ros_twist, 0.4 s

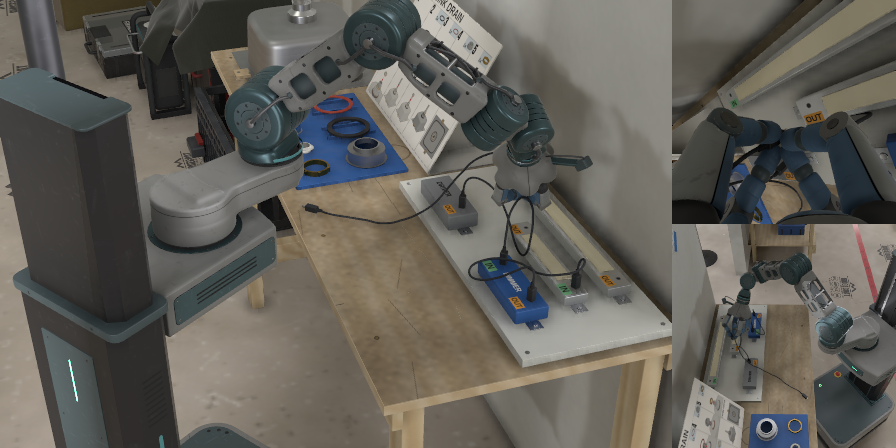R 523 -352 126, 53 27 -81, -83 38 -41, 6, tips 0 -17 154, 8 0 150, 0 8 149, -16 0 154. Base. Camera -936 -1148 1092, 65 55 -53, 63 -77 -2

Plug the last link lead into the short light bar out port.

twist: {linear: {x: 0.011, y: 0.003, z: -0.061}, angular: {x: 0.03, y: -0.04, z: -0.02}}
gripper: {position: 0.000}
thumb: {thumb_x: 0.000, thumb_y: 0.000, thumb_z: 0.000}
index: {index_x: 0.000, index_y: 0.000, index_z: 0.000}
middle: {middle_x: 0.000, middle_y: 0.000, middle_z: 0.000}
ring: {ring_x: 0.000, ring_y: 0.000, ring_z: 0.000}
cmd_vel: {linear: {x: 0.000, y: 0.000}, angular: {z: 0.000}}
